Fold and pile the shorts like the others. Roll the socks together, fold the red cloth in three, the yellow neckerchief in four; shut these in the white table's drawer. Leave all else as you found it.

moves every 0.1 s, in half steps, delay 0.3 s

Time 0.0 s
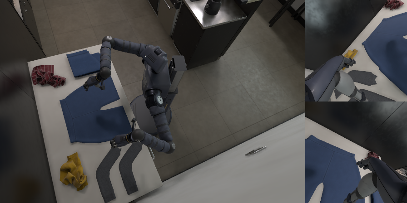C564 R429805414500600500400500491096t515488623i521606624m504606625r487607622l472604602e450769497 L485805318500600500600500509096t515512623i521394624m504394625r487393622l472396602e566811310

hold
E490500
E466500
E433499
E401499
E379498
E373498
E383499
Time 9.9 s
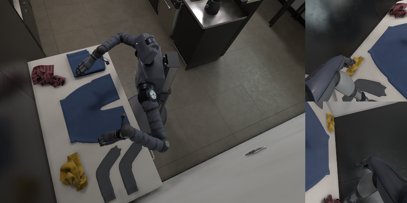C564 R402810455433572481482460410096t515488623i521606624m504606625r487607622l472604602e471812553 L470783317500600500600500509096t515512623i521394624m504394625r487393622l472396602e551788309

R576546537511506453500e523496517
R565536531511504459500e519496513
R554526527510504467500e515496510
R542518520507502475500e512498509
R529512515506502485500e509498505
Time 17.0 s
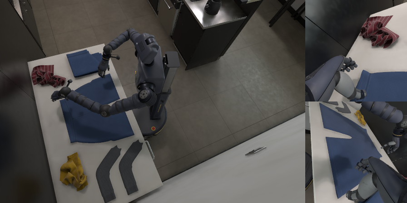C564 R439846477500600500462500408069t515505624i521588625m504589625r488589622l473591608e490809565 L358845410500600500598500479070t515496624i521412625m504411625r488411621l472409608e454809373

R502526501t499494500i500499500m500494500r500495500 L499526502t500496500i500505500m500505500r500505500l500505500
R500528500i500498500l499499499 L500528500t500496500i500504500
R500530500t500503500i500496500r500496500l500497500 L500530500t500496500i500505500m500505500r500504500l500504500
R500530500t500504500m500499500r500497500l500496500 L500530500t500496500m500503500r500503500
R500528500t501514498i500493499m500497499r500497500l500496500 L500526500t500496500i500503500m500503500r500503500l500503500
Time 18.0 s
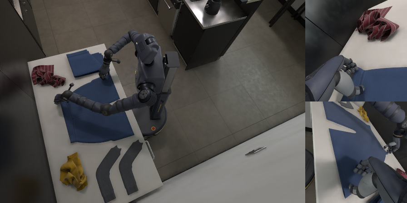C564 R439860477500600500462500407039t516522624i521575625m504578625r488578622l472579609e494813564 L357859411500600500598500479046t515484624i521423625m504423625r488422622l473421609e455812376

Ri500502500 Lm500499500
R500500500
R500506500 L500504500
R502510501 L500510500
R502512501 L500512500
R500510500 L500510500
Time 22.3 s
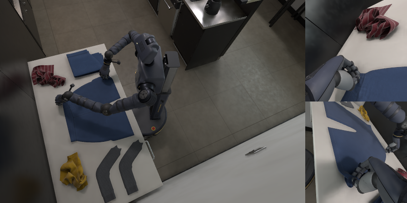C564 R440862477500600500462500407002t516542621i521558624m504560624r488558622l472559609e494814563 L357862411500600500598500479000t516453620i521443623m504441623r488442622l472439609e455813377

Rt502519491i500486495 Lt499516506i500498502m500498503r500499500l500499500
Rt503523488i500484493m500492497r500498500l500499500 Lt500508504i499500500m499497502r500502500l501502500
Rt504529484i499480491m500490496 Lt501496499i499505498m499500500
Rt504530483i499479491m500489496 Lt500503503i500502501m500502502r500505500l500505500
Rt505531481i500478490l500499500 Lt500504503i500500502r500505500l500506500
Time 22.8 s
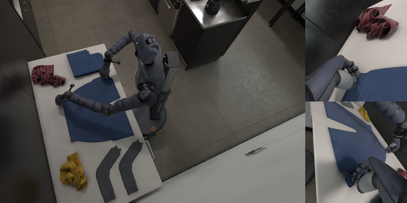C564 R440862477500600500463500407000t516543621i520558624m505559624r488556622l472557609e494814563 L357862411500600500598500479000t516449619i522443624m505445623r488443622l472441609e455813377

Rt507532481i504477490m501489495r500498499 Lt500503503i500501502m500502502r500505500l500506500
Ri502476490m501488495l500498500 Lt500499501i500504500m500504500r500505500l500506500
Ri499476489 Lt500498501i500506500m500504500r500505500
Rt506532480 Lt500497500i500506499m500505500
Rt505533480i499475489r500498500 Li500507498m500505500
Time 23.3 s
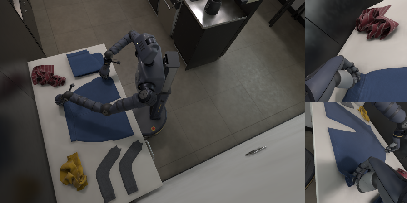C564 R440862477500600500463500407000t515544621i519558625m505558625r488554622l472555609e494814563 L357862411500600500598500479000t515456624i521445626m504447625r488449622l472448610e455813377

Rm500488494 Lt502483494i499512496m500506498
Rl501499500 Lt504466484i497521491m501509495
Rt505534479m500488494 Lt507454472i496528485m501512492
Ri499475488 Lt507457473
hold
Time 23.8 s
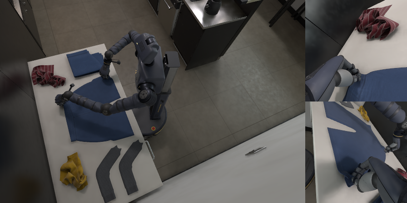C564 R440862477500600500462500407000t516544622i521558626m505557625r488552622l472554609e494814563 L357861411500600500598500479000t515456625i522447626m504452626r488453622l472451610e455813377

hold
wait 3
L501498498
L501488498
L500480500
Rm500488494r500499500 L499474502
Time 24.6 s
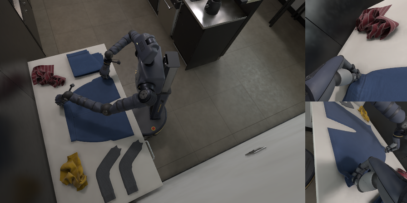C564 R440862477500600500463500407000t516544622i520558626m505557625r488552622l473553609e494814563 L357862411500600500598500479000t515449623i523448626m505453625r488453622l472451610e455813377

L499474502
L498476499
L498486499
hold
hold
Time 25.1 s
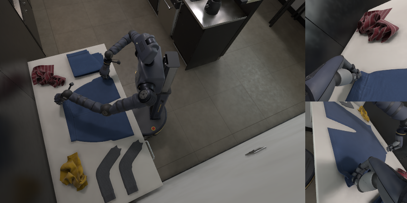C564 R440862477500600500463500407000t516544622i520558626m505557625r487552622l473553609e494814563 L357855411500600500598500479000t515449623i523448626m505453625r488453622l472451610e455812376

Lt500507501i498502499m499497501r500496500l500496500
Lt499508500i499501499m498497501
Lt499508500i500502500
Lt499497497i500508498m499498501
Lt500494497i499508498m499499501
Lt499500500i499504499m499497502
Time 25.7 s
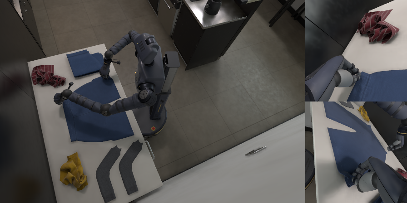C564 R440862477500600500463500407000t516544622i520558626m505557625r487552622l473553609e494814563 L357855411500600500598500479000t515453623i522446626m504453624r488450622l472448610e455812376

L502500501500496500500t499502500i499502499
L505500504500494500500t499503500i500502499m499496501
L507502505500492500500t499505500i501499500m499494501r500497500l500498500
L507502505500488500500t500508500i501494501m499492501r500494500l500495500
L507500505499486502500t500511500i500493500m500489501r500494500l500493500
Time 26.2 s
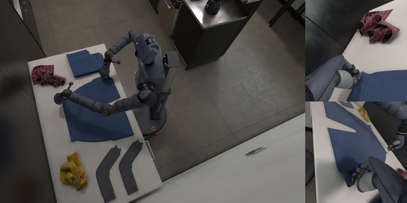C564 R440862477500600500463500407000t516544622i520558626m505557625r487552622l473553609e494814563 L357855411500600500598500481000t514455622i523448626m503452625r488449622l472447610e455812375

L509500505499484502500t500508500i500490501m500494500r500495500
L511500506500484500500t500508501i500489500m501493500r500493500l500493500
L511502506500486500500t501506501i499490500m501495500r500492500l500493500
L509500505500488500500t501505501i499493500m501494500r500493500l500493500
L509502505500488500500t501505501i499494500m501494500r500493500l500493500e503504499
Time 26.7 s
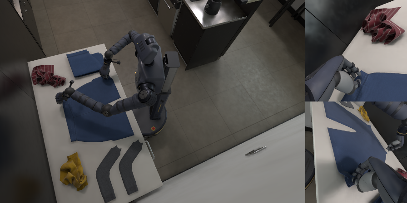C564 R440862477500600500463500407000t516544622i520558626m505557625r487552622l473553609e494814563 L360855412499600500600501494013t513468623i523441626m502440626r488441622l472439610e457815376

L509500505500488500500
L507502505500488500500t500505500i500495499m500495499r500495500l500495500
L507502505500488500500t501503500i499497499
L507502505500488500500t501505500i499496499m500495499r500495500l500495500
L507500505500490500500i500497500m500496500
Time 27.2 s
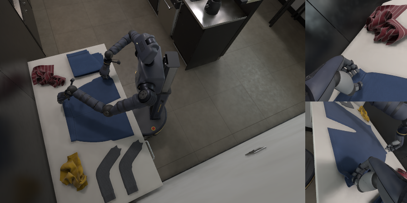C564 R440862477500600500463500407000t516544622i520558626m505557625r487552622l473553609e494814563 L362855413499600500600501505028t514474624i522432626m504432626r488432622l472430610e458816376

L505502504500492500500t500505500i500495500m500495500r500495500l500495500
L504502501500492500500
L506502502500492500500t500505500i500494500m500495500r500495500l500495500
L505500504500492500500i500496500
L503502503498494499500t500506500i500495500m500495500r500494500l500494500
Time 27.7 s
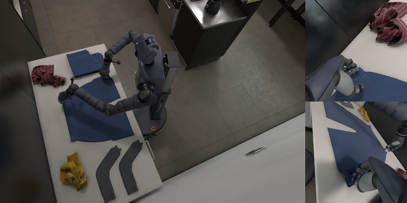C564 R440862477500600500463500407000t516544622i520558626m505557625r487552622l473553609e494814563 L364855414498600500599501515042t515481624i521425625m504424625r488424622l472422610e459818378

L504502501498496499500r500496500
L504502501500496500500t500506500i500495500m500495500r500495500l501495499
L502502501500496500500
L501504503500496500500t500505500i500495500m500495500r500495500l500495499
Li500496500l500497500
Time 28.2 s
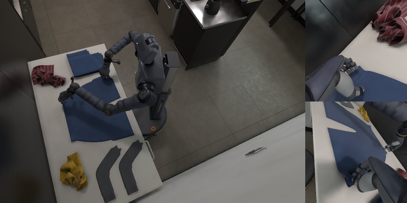C564 R440862477500600500463500407000t516544622i520558626m505557625r487552622l473553609e494814563 L365856415498600500598502520055t515488624i521418625m504418625r488417622l472415609e459819379

L501504503500498500500t500505500i500495500m501495500r500495500l500497500
L500504500i500497500
L500512500l500499500
L500522500
L500530500
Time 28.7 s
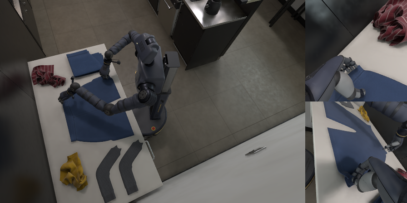C564 R440862477500600500463500407000t516544622i520558626m505557625r487552622l473553609e494814563 L366856415498600500597502523069t515495624i521411625m504411625r488411622l472409609e459819379

L500526500
L499518502
hold
L500506500
Lt501499501m499500501
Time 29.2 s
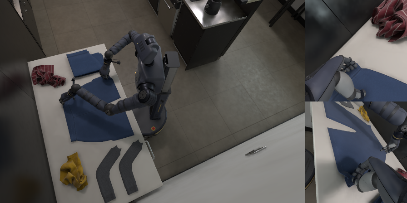C564 R440862477500600500463500407000t516544622i520558626m505557625r487552622l473553609e494814563 L366862415498600499597502523070t514496624i521411625m504411625r488410622l472409609e460820380

hold
Lt501496500i500501500m500501500r500505500l500504501
Lt501488500i500505500m500503500r500506500l500505501
Lt502478498i500511500m500506499
Lt502472497i500514500m500508500r500503500l500502500
Li500513499m500508499r500505500l500504500
Lt501488498m500508500r500509500l500509500
Lt500499500i500506499m500507500r500511500l500511500
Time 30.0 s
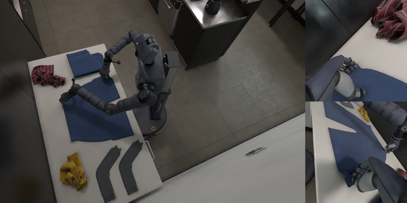C564 R440862477500600500463500407000t516544622i520558626m505557625r487552622l473553609e494814563 L366862416498600500597502523060t515489624i521415625m504413625r488415622l473414610e460820380

Lt499503501m500506501r500509500l499507500
Lt499505502i500500501m500502501r500503500l500502500
Lt499512502i500493501m500496501r500494500l500494500
Lt499518502i500489501m500492501r500489500l501492500
Lt500517501i500489500m500491500r500490500l501492500
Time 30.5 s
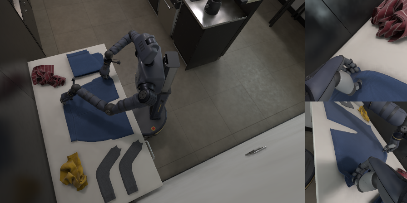C564 R440862477500600500463500407000t516544622i520558626m505557625r487552622l473553609e494814563 L365862416498600499597502523028t516470622i521429624m504425624r488427622l472425610e460820380

Lt500515500i500491500m500493500l500494499
Lt501512500i500494500m500495500
Lt501510499m500496500
Lt501504500i500501500m500500501r500501500l500501500
Lt501492500i500503500m500501500r500504500l500504500
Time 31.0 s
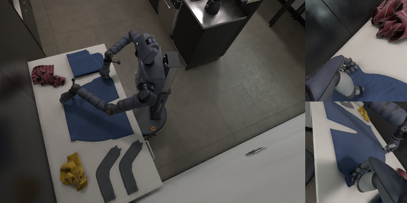C564 R440862477500600500463500407000t516544622i520558626m505557625r487552622l473553609e494814563 L365862415498600500597502523054t515486624i521417625m504417625r488417622l473416610e460820380

Lt501478498i500510500m500505500
Lt502465493i500516498m500509498
Lt503469492i500517498m500510499r500503500l500503500
Lt501483495i500512498m500509499r500507500l500507500
Lt500498500i500505499m500506500r500509500l500509500
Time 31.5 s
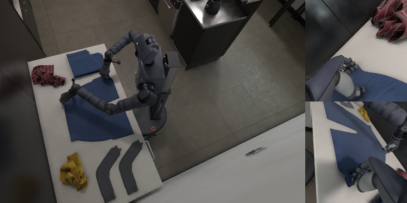C564 R440862477500600500463500407000t516544622i520558626m505557625r487552622l473553609e494814563 L365862416498600500597502523051t515483624i521418625m504417625r488420622l473418609e460820380

Lt499506503i500500501m500503500r500505500l500505500
Lt499516505i500493502m500498501r500499500l500498500
Lt498523505i500489502m500494502r500494500l500494500
Lt499521503i500489501m500494501l500494500
Lt499517501i500491500m500494501
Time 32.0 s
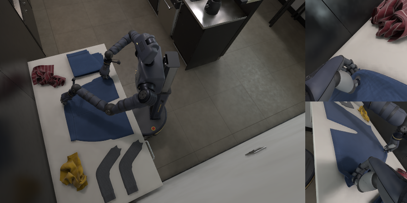C564 R440862477500600500463500407000t516544622i520558626m505557625r487552622l473553609e494814563 L366862416498600499597502523013t517459620i521434624m504429624r488428622l472427609e460820380

Lt500513500i500494500
hold
Lt500503501i500500501m499501501r500501500l500502500
Lt501491500i500504500m500501500r500504500l500504500
Lt502476496i500511498m500505499
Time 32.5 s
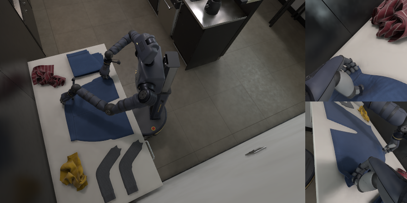C564 R440862477500600500463500407000t516544622i520558626m505557625r487552622l473553609e494814563 L365862416498600500597502523048t515484624i521421625m504422625r488422622l472420609e460820380

Lt503463490i500518497m500509498l500503500
Lt503470490i500516497m500510498r500504500l500504500
Lt501486496m500508499r500506500l500506500
Lt500500502i500503500m500505500r500508500l500507500
Lt499505503i500501500m500502501r500504500l500504500
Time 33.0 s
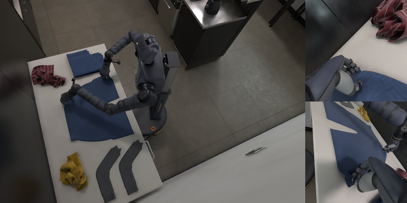C564 R440862477500600500463500407000t516544622i520558626m505557625r487552622l473553609e494814563 L365862415498600499597502523012t517459619i521434624m504429624r488426622l472424609e460820380

Lt499514504i500496501m500498501r500499500l500499500
Lt498520505i500492502m500495502r500495499l500495500
Lt499519504i500491502m500494502l500495500
Lt499515503i500492502m500494502r500497500
Lt500511501i500494501
